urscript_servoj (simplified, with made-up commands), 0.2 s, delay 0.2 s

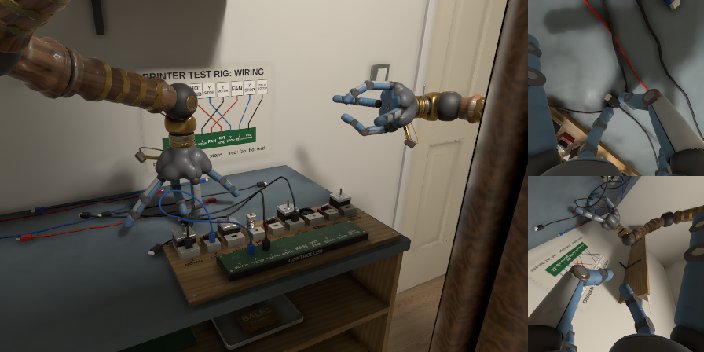R joints 97 50 -104 102 140 -60 -94, 583 -268 253, 33 94 0, 0 0 100, 23, tips 0 -21 179, 146 0 157, 0 21 179, -146 0 157. L joints 39 71 -110 92 68 -71 -111, 662 158 10, 1 0 -100, 99 15 1, 22, tips 0 21 179, 146 0 157, 0 -21 179, -146 0 157. Torso joints 484. Base. Camera -176 386 451, 82 -44 -37, -47 -88 1
right: servoj([1.6998, 0.8791, -1.8202, 1.7809, 2.4408, -1.0446, -1.6335])
right: rq_move(225)
right: set_thumb([0.000, -0.021, 0.179])
right: set_index([0.146, 0.000, 0.157])
right: set_middle([0.000, 0.021, 0.179])
right: set_ring([-0.146, 0.000, 0.157])
left: servoj([0.6828, 1.2373, -1.9259, 1.6096, 1.1938, -1.2430, -1.9406])
left: rq_move(226)
left: set_thumb([0.000, 0.021, 0.179])
left: set_index([0.146, 0.000, 0.157])
left: set_middle([0.000, -0.021, 0.179])
left: set_ring([-0.146, 0.000, 0.157])
set_torso([0.484])
set_base([0.000, 0.000, 0.0000])

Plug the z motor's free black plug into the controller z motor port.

right: servoj([1.6980, 0.8788, -1.8194, 1.7792, 2.4411, -1.0447, -1.6335])
right: set_index([0.147, 0.000, 0.157])
right: set_middle([0.000, 0.022, 0.178])
left: servoj([0.6823, 1.2309, -1.9303, 1.6039, 1.1865, -1.2368, -1.9414])
set_base([0.000, 0.000, 0.0003])
